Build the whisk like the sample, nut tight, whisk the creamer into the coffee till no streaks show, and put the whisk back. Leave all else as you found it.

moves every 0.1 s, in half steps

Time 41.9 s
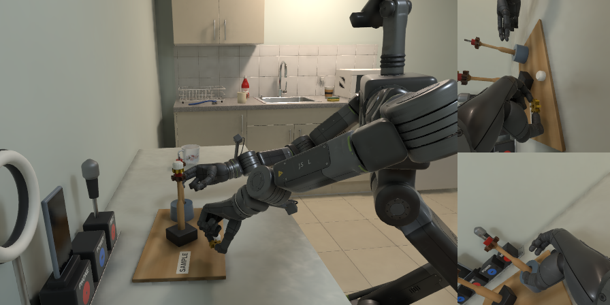C516 R471590479453521414412500548042t515518624i524575625m506575625r490540567l478539560e575587559 L489603417455587479546502411012t517473607i518436608m506456568r490459561l479460556e572522364

L500410529500498500500m500500497l500500498
L498394537500498500500
L493388548500498500500t501492496m500500497r500499497l500499498
L484394558500498500500
L473406567
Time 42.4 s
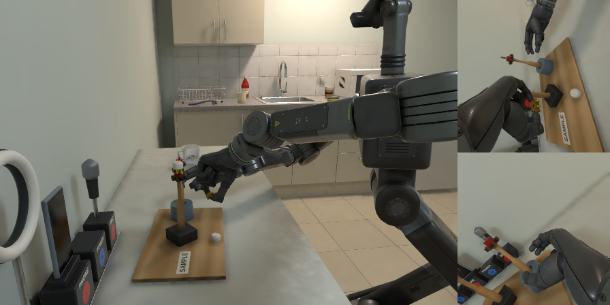C516 R471590479453521414412500548042t515518624i524575625m506575625r490540567l478539560e575587559 L486576429455587478547502412012t518473607i518435608m506456564r490459558l478459553e573517365

L465418571t500493497i501509497m500499498r500499498l500499498
L458430573t500497498i501506498e405664542
L453442576i501505498r500499499e388642574
L449446585t500496498i501507497r499499499e382594595
L447452591498498499500t500497498i501507497
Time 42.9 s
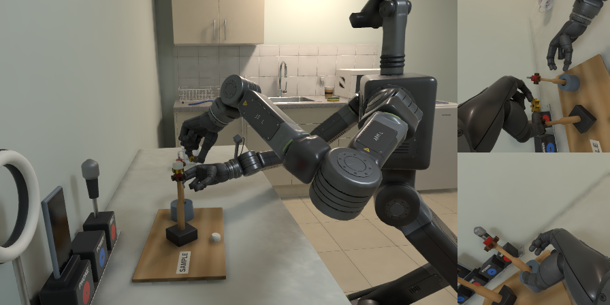C516 R471590479453521414412500548042t515518624i524575625m506575625r490540567l478539560e575587559 L474560449456587478547502412013t518473607i517435608m506455563r490457556l478458551e548551379

L447458591499496502500t499498498i501506497
L452474582499494502500t499497498i501507497
L461494564499494502500t499496498
L473516544499494502500t500495498i502509496
L484526529500494500500t500496498i502508496
